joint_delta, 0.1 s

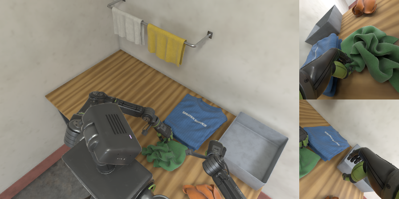R joints 102 74 -106 138 47 -56 63, 426 -218 1008, 18 5 -98, 95 26 19, 50, tips 15 14 124, 21 79 125, 4 79 125, -13 79 121, -28 81 109. L joints 58 40 -83 103 68 -45 -8, 425 50 815, 0 -1 -100, -35 94 0, 5, tips 17 -42 121, 21 -60 124, 4 -63 123, -12 -61 121, -28 -63 110. Torso joints 434. Base. Camera -90 -290 1924, 48 43 -76, 66 -75 0

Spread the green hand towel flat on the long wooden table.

R500500500499500500500499t500500500i500500500m500500500r500499500l500499500 L498497498495499500499495t502476487i499516494m501509498r500503500l500502500 B500500500
